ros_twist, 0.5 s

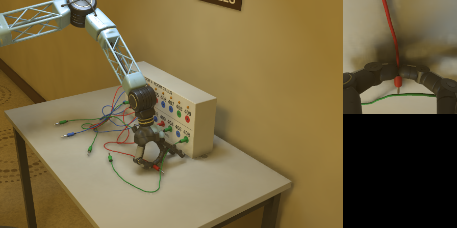R 692 -339 7, 9 -19 -98, 98 21 5, 0, tips 0 -15 157, 30 120 161, 0 8 160, -30 122 159. Base. Camera 136 -1589 888, 40 81 -43, 90 -43 3

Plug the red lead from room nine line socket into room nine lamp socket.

twist: {linear: {x: -0.077, y: 0.031, z: 0.053}, angular: {x: 0.00, y: 0.00, z: 0.00}}
gripper: {position: 0.000}
thumb: {thumb_x: 0.000, thumb_y: -0.005, thumb_z: 0.005}
index: {index_x: 0.000, index_y: -0.018, index_z: 0.013}
middle: {middle_x: 0.000, middle_y: 0.010, middle_z: 0.007}
ring: {ring_x: 0.000, ring_y: -0.022, ring_z: 0.014}
cmd_vel: {linear: {x: 0.000, y: 0.000}, angular: {z: 0.000}}
